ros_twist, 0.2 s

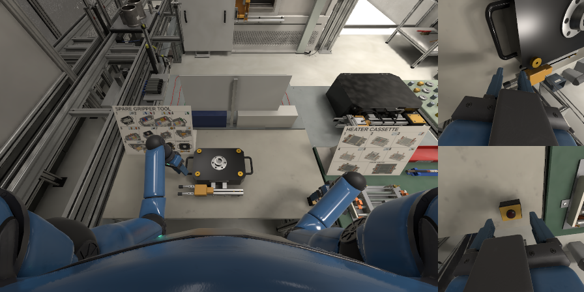R 316 -501 86, 0 0 -100, 1 -100 0, 78. L 438 184 122, -15 -35 -93, -37 -85 38, 35. Base. Head 0 58. Camera 101 0 906, 53 0 -85, 0 -100 0

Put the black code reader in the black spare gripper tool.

right_twist: {linear: {x: 0.002, y: 0.000, z: -0.029}, angular: {x: 0.00, y: 0.00, z: 0.00}}
right_gripper: {position: 0.078}
left_twist: {linear: {x: 0.114, y: 0.045, z: -0.051}, angular: {x: -0.39, y: 0.11, z: 1.21}}
left_gripper: {position: 0.035}
cmd_vel: {linear: {x: 0.000, y: 0.000}, angular: {z: 0.00}}
head: {pan: 0.00, tilt: 0.00}
